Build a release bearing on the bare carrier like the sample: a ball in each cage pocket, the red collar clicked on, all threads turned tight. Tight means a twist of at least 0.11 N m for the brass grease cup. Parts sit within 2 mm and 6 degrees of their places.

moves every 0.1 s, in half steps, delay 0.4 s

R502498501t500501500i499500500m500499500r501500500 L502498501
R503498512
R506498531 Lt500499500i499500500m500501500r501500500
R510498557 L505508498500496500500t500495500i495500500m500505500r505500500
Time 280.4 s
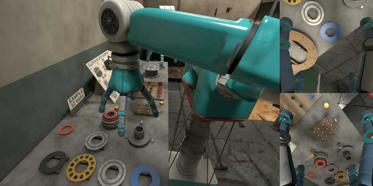C530 R528552430500600501488501401126t500427623i572500623m500572623r428500623e527514500 L492553325499600500512500599126t500573623i573500623m500427623r427500623e554514288

R512498577e522494580 L509528495500490500500i495500500m500505500r505500500
R514498592e537486595 L514554493500482500500t500495500i495500500m500505500r505500500
R516496597e541496597 L518574488500476500500t500494502i491500503m500509503r509500503
R516498599e541510595 L522588486500472500500t500481503i472500503m500528503r528500503
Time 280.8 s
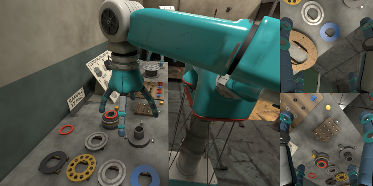C530 R529552434500600501488501401126t500428623i571500623m500571623r429500623e527515503 L492554325499600500512500599126t500572623i572500623m500428623r428500623e554514288

R514498598 L522594486500470500500t500497501i493500501m500507501r507500501
R516498599502500501500 L524596486500468500500t500490501i482500500m500518500r518500500
R516498599 L524594486500468500500t500510498i516500497m500484497r484500497
R516498597 L523594488500470500500t500509497
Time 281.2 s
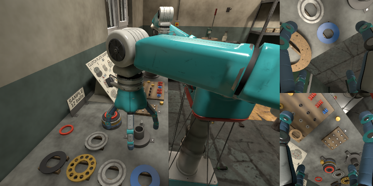C530 R532552451500600500488500401126t500428623i571500623m500571623r429500623e534514522 L494565323500600500500500600118t500566624i565500624m500435624r435500624e556517285

R514498598 L524596486500470500500
R515498596 L522592486499470502500i507500498
R514498592 L521588487499470502500t500501500
R513498576 L517574490500476500500
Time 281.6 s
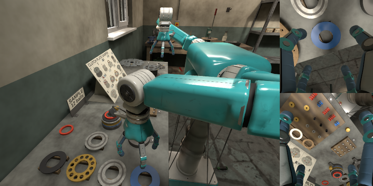C530 R535552475500600500488500401126t500428623i571500623m500571623r429500623e546518542 L499589320500600500474500597101t500560625i555500626m500445626r445500626e560522282

R510498557e566500529 L512556492500484500500
R505498533e543498517 L507532494500492500500
R503496512 L503510497
L501500498500498500500
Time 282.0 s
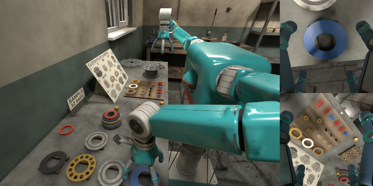C530 R539552496500600500488500401126t500428623i571500623m500571623r429500623e564522557 L503609317500600500453500588119t500566623i566500623m500434624r434500624e560526281

Le497494503
hold
hold
hold
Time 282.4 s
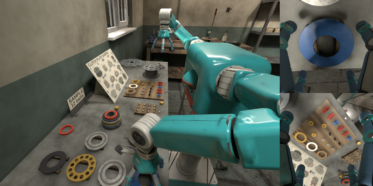C530 R540552502500600500488500401126t500428623i571500623m500571623r429500623e574522561 L504615316500600500448500586119t500566623i566500623m500434624r434500624e558527281

hold
hold
L502494501
R500496500
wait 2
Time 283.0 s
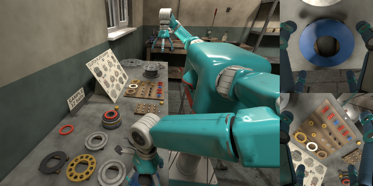C530 R540552502500600500488500401126t500428623i571500623m500571623r429500623e574522561 L504615316500600500448500585119t500566623i566500623m500434624r434500624e558526282

R503498499 L500500500
L497514501
L497528501
L498528499
L500518500
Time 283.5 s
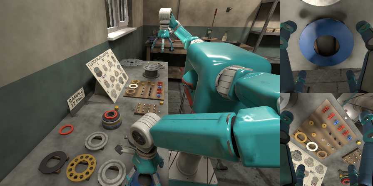C530 R539552502500600500488500401126t500428623i571500623m500571623r429500623e574522561 L504615316500600500448500585119t500566623i566500623m500434624r434500624e558526282

L502508501
hold
hold
Lt500494500i496500500m500503500r503500500
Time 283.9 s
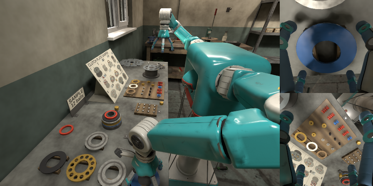C530 R539552501500600500488500401126t500428623i571500623m500571623r429500623e574522561 L503620316500600500448500585119t500566623i566500623m500434624r434500624e555527282

Lt500486500i488500500m500511500r511500500
hold
Li491500500m500510500r510500500
Lt500503501i496500501m500503501r503500501
Lt500497501i486500501m500512501r513500501
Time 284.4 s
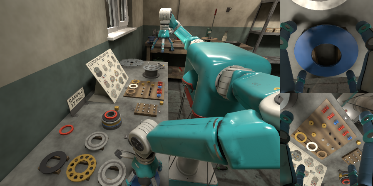C530 R540552501500600500488500401126t500428623i571500623m500571623r429500623e574522561 L504621316500600500448500585117t500565623i565500623m500434624r434500624e554527283

Lt500488501i476500500m500522501r523500501
Lt500485500i475500500m500520500r523500500
L503496499
L503486503r521501500
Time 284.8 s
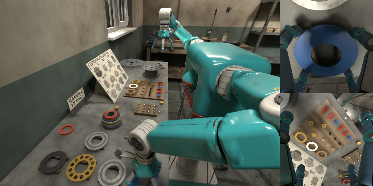C530 R540552501500600500488500401126t500428623i571500623m500571623r429500623e574522561 L504621316500600500448500585099t500555624i557500623m500443624r443500623e554527283

L502472510i479501499r521501500
L497458527i480502499r521502500
L495452546i480502499r521502499
L492452567i480502499r521502499
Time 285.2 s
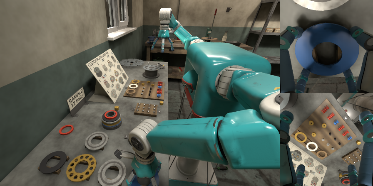C530 R540552501500600500488500401126t500428623i571500623m500571623r429500623e574522561 L503621316500600500447500585095t500555624i554500624m500447624r445500624e554527283

L491456579i480502499r521502499
L490462587i480503499r521503499e445478530
L490468592i480503499r521503499e440474537
L490482592i480503499r521503500e432480546
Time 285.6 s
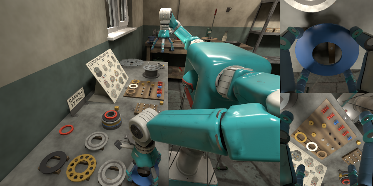C530 R540552501500600500488500401126t500428623i571500623m500571623r429500623e574522561 L503613322500600500448500585095t500555624i553500624m500447624r445500624e555526283

L490494592i480504499r521504500
L491500586i480504499r521504499
L494504574i480504499r521504499
L496506555i480504499r521505499
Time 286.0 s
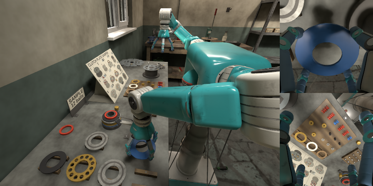C530 R540552501500600500488500401126t500428623i571500623m500571623r429500623e574522561 L501605340500600500448500585095t500555624i554500624m500447624r445500624e544521289

L496506538i480505499r521505499
L498502519i480505499r521505499
Li480505499r521505500
Li480505499r521505500
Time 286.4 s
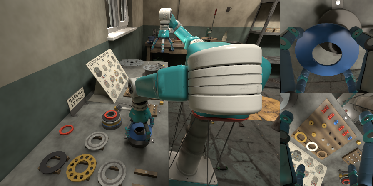C530 R539552502500600500488500401126t500428623i571500623m500571623r429500623e574522561 L500605359500600500448500585095t500555624i554500624m500447624r445500624e530520301

Lt500485500i480506499r521506500
L502500501i480506499m499518500r521506499
L500510500i480506499r521506499
L498520499i480506499m499517500r522506499
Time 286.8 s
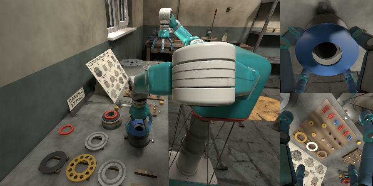C530 R540552501500600500488500401126t500428623i571500623m500571623r429500623e574522561 L499607364500600500448500585095t500555624i554500624m500447624r445500624e526520305

L498528499i480506499m499518500r521506500e487510510
L500532500i480506499m499517500r521506500e486510511
L501534498i480506499m499517500r521506499
L501534498t500485500i480506499m499517500r522507499
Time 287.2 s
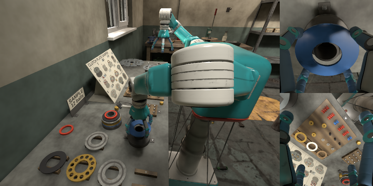C530 R540552501500600500488500401126t500428623i571500623m500571623r429500623e574522561 L499608364500600500448500585095t500555624i554500624m500446625r445500624e525521305

L503526499i480507499m499517500r522507499
L503518499t500488500i485503500m499513500r516503500
Lt500496500i495502500m500504500r505502500
Lt500501500i501500500m500499500r499500500
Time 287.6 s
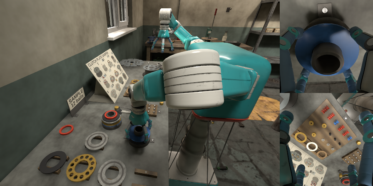C530 R540552502500600500488500401126t500428623i571500623m500571623r429500623e574522561 L499615364500600500448500585095t500555624i554500624m500446625r445500624e523523307

Lt500502500i502500500m500498500r498500500
Lt500503500i503500500m500497500r497500500
Lt500504500i504500500m500496500r496500500
Lt500507500i506500500m500494500r494500500
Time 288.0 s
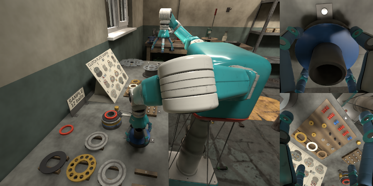C530 R540552502500600500488500401126t500428623i571500623m500571623r429500623e574522561 L499619364500600500448500585097t500556624i555500624m500446624r444500624e521526307

L500498500t500505499m500495499r496500499
Lt500502499i503500499
Li502500499m500498499
L502494501
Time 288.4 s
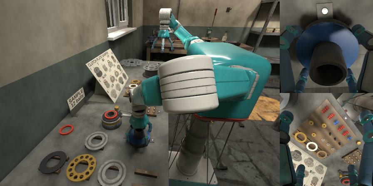C530 R540552501500600500488500401126t500428623i571500623m500571623r429500623e574522561 L499619364500600500448500585105t500560624i558500624m500442625r441500624e521526307

L502476501r499500500
L501454498
L496432489m500499500
L489424475t500502500i502500500m500497500r498500500
L474446449
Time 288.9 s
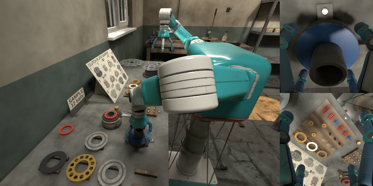C530 R540552501500600500488500401126t500428623i571500623m500571623r429500623e574522561 L499619364500600500448500585112t500563623i563500623m500438624r438500623e521526307

L460474423i502500500e539496467
L454492410e533504469
L453498409e527510473
L453506409
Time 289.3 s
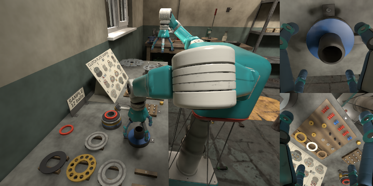C530 R540552502500600500488500401126t500428623i571500623m500571623r429500623e574522561 L497607361500600500448500585114t500564623i563500623m500436624r436500623e527520303

L454514410
L456522417
L461530424
L473532447
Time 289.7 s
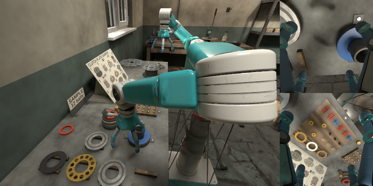C530 R540552501500600500488500401126t500428623i571500623m500571623r429500623e574522561 L487604344500600500448500585118t500566623i565500623m500434623r435500623e534521296

L485530469
L493518486
hold
hold
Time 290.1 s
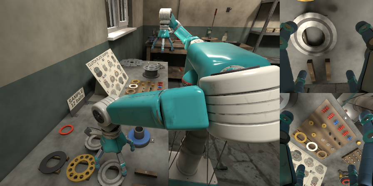C530 R540552501500600500488500401126t500428623i571500623m500571623r429500623e574522561 L477609326500600500448500585118t500566623i565500623m500434623r435500623e535525293

hold
hold
L499508502
L499522502
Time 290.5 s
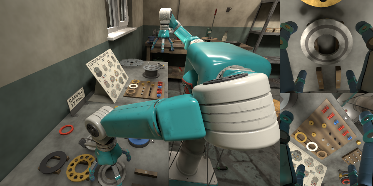C530 R540552501500600500488500401126t500428623i571500623m500571623r429500623e574522561 L475613321500600500448500585118t500566623i565500623m500434623r435500623e534528294

L500528500
L500526500
L500518500
L502510501
L503504499
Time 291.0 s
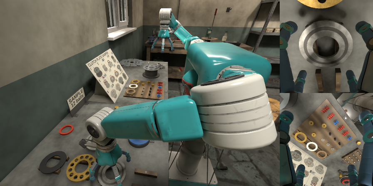C530 R540552501500600500488500401126t500428623i571500623m500571623r429500623e574522561 L475615322500600500448500585118t500566623i565500623m500434623r435500623e533529294

hold
hold
Lt500494500i496500500m500503500r504500500
Lt500486500i488500500m500511500r512500500
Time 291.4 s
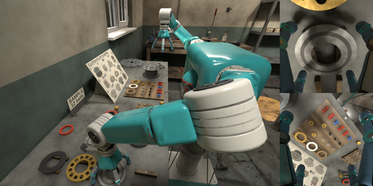C530 R540552501500600500488500401126t500428623i571500623m500571623r429500623e574522561 L474620322500600500448500585118t500566623i565500623m500434623r435500623e532531295

Li488500500m500511500
Li490500500m500511500r510500500
Lt500503501i501500500m500504500r499500500
Li494500501m500504501r506500501
Lt500496501i483500500m500514500r516500500
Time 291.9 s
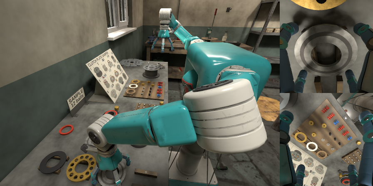C530 R540552501500600500488500401126t500428623i571500623m500571623r429500623e574522561 L474621322500600500448500585108t500559623i561500623m500438624r439500623e532531295

Lt500487501i473500499m500524499r527500499
Lt500485500i472500498m500525498r527500498
Li475500498m500522498
L501498503e495492507
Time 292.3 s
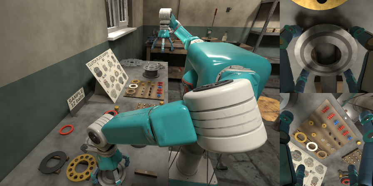C530 R540552501500600500488500401126t500428623i571500623m500571623r429500623e574522561 L474621322500600500448500585098t500557624i558500623m500445623r443500623e532531295

L503486503e501488503
L507470510
L516456524499502502500
L525448544
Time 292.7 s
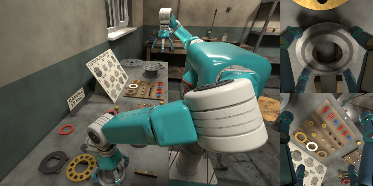C530 R540552501500600500488500401126t500428623i571500623m500571623r429500623e574522561 L474620322500600500447500585093t500556624i554500623m500449624r447500623e532531295

L532448560
L539452574
L543460580
L545468581
